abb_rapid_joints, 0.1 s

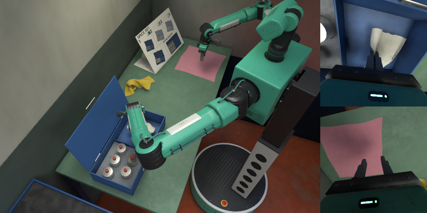R joints 81 51 -96 111 -100 80 -138, 529 -236 998, -1 0 -100, -34 94 0, 42. L joints 76 75 -102 108 -99 62 54, 482 436 925, 3 -9 -100, 34 -94 9, 3. Torso joints 760. Base. Camera -140 946 2135, 42 -46 -78, -75 -66 -1
T_ROB_R: MoveAbsJ [81.3,50.5,-96.4,110.9,-99.9,80.1,-138.3], vmax, fine, tool0;
T_ROB_R: g_MoveTo 41.5;
T_ROB_L: MoveAbsJ [75.7,75.3,-102.2,107.6,-98.6,62.2,53.6], vmax, fine, tool0;
T_ROB_L: g_MoveTo 2.8;
Set_torso [759.8];
Set_base [0.0,0.0,0.0];

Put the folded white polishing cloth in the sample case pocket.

T_ROB_L: MoveAbsJ [74.4,76.0,-102.4,106.6,-98.0,59.7,51.7], vmax, fine, tool0;
T_ROB_L: g_MoveTo 0.3;
